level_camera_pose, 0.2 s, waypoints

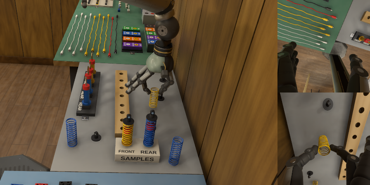R 103 549 845, -5 100 -1, -99 -5 -15, 26, tips 0 -22 145, 23 99 132, 0 21 146, -23 96 135. L -216 372 1265, 0 100 0, 27 0 -96, 126, tips 0 76 145, 23 -74 147, 0 -74 147, -23 -74 147. Base. Camera 1451, 5 55 83, 100 -8 0
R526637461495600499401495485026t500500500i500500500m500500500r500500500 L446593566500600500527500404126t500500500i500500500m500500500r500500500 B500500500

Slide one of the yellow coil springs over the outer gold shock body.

R523629463495600499401495485011t500506498i500494505m500493499r500498502
